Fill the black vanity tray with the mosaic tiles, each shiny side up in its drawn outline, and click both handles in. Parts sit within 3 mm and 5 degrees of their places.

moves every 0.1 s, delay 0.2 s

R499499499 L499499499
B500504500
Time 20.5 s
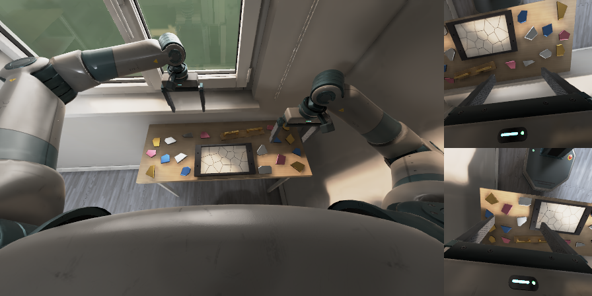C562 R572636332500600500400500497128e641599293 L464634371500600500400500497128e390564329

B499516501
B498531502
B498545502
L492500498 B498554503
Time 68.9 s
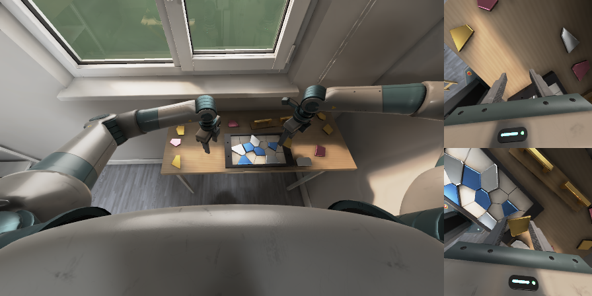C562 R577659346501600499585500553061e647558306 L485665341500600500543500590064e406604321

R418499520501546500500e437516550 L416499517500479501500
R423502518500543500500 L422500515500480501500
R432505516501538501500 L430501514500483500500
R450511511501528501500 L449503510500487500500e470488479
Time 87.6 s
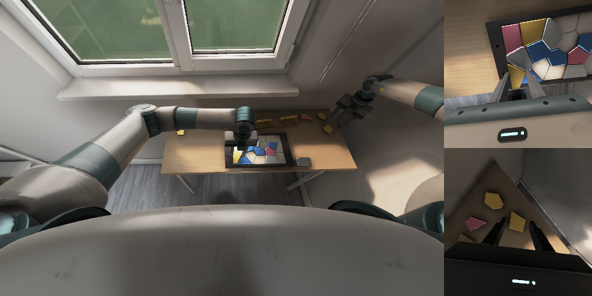C562 R654668374500600500566500424064e652565296 L521666329500600500600500503045e436602330

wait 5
R499503499 L499502499
R500509499 L499505500
R500514499 L499508500
R500515499 L499509500
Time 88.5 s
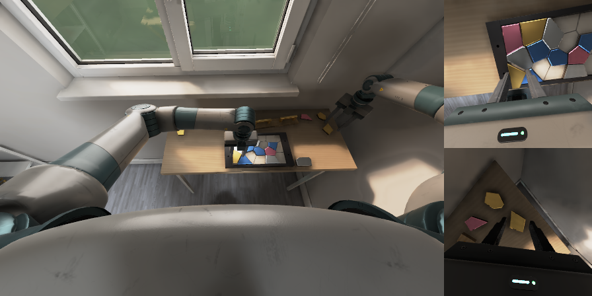C562 R654668374500600500566500424064e652565296 L521666329500600500600500503045e436602330

R499512499 L499507499
R499507499 L499505498
R499503498
R499500498500500500460 L499500499500500500510
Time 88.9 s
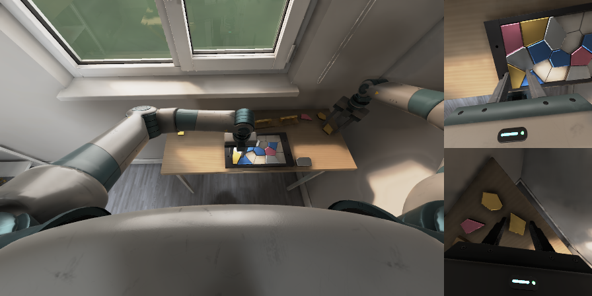C562 R654673374500600500566500425064e651568297 L521669329500600500600500503045e436603329

R499499499500500500460
R499499499500500500460
R499498499500500500490
R499497499500500500490
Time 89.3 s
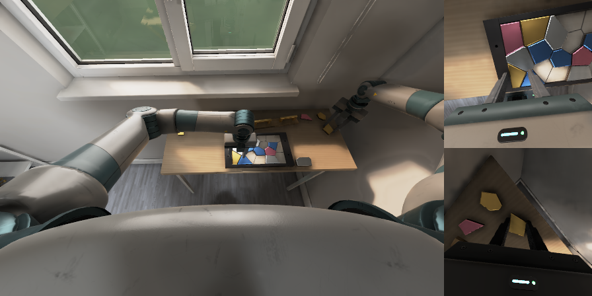C562 R654674374500600500566500424045e650568298 L521670329500600500600500503055e436604329

R499491499500500500490 L499496499
R498482499500499500500 L499492499
R495472497500497500500 L497488502501500500500
R490467494500494500500 L494486508502499500530
R476472488500485500500 L487487522506497500500
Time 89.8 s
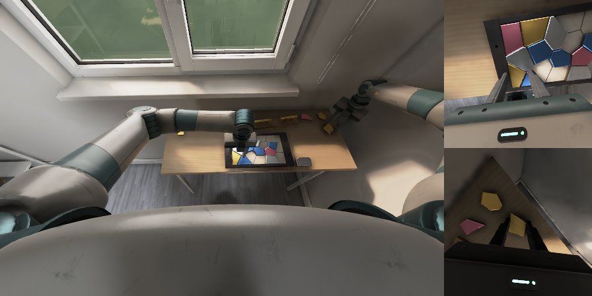C562 R654671374500600500566500425045e652566296 L521668329500600500600500503055e436603329

R460481481500475500500e509487488 L479491537510495500500
R444490474500464500500e508491488 L470495553514493501500
R434495469499457500500e506494490 L464497564517491502500
R428497466499453501500e503497495 L461498569519490502500
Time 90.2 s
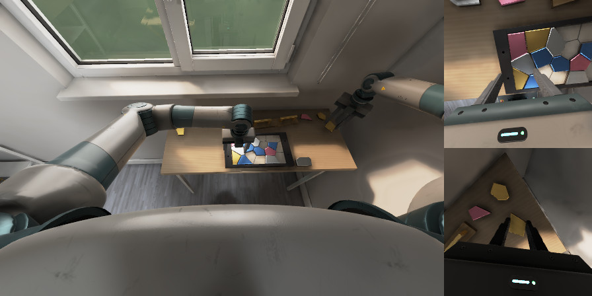C562 R646663371500600501579500439045e655561291 L516665337499600507600500507085e430599331

R426498464499452501500e501497499 L460497571519490503500
R425499464499452501500 L459497571519490503500
R424499464499451501500 L459497570519490504500
R424499465499451501500 L462498565518491504500
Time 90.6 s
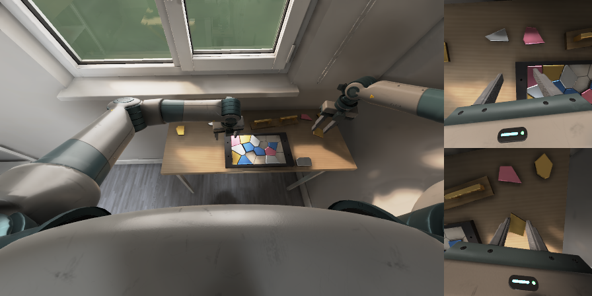C562 R623662360501600501599500487045e657560289 L504664360495596527598501518085e422595332

R424499464499451501500 L467500557516492504500e493493501
R425499464500451501500 L476503540512494503500
R425499464500452501500 L484505524508496502500
R425499465500452501500e474509536 L492506511
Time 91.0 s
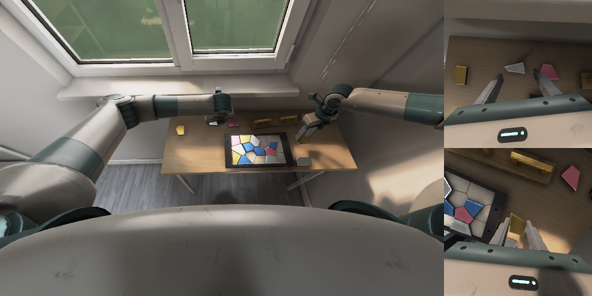C562 R598662348500600500591500542045e654561295 L492664381487589543596501528085e419592332

R425499465499452500500e468508543 L496505504
R425499465499451500500e462508547 L498504501
R427499465499452500500e457510548 L499502499
R432500467500456501500e455512544
